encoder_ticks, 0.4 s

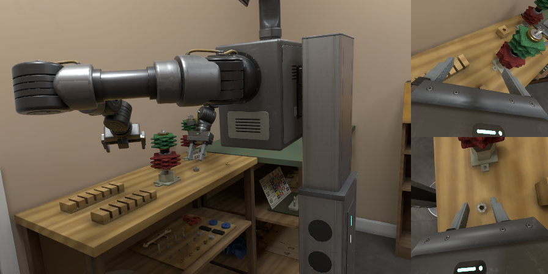R joints 92 47 -116 104 -37 16 -125, 495 -203 63, -3 57 -82, 100 6 0, 49. L joints 93 53 -104 129 -30 -26 -76, 531 156 189, 55 -57 -62, -72 -69 0, 110. Torso joints 720. Base. Camera -313 910 418, 55 -82 -19, -84 -55 -6
3090,2584,727,3234,1625,2233,627,49,3104,2654,868,3514,1708,1751,1182,110,720,0,0,2048

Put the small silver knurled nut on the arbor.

3086,2581,725,3228,1626,2236,620,49,3103,2655,868,3514,1709,1751,1181,110,720,0,0,2048
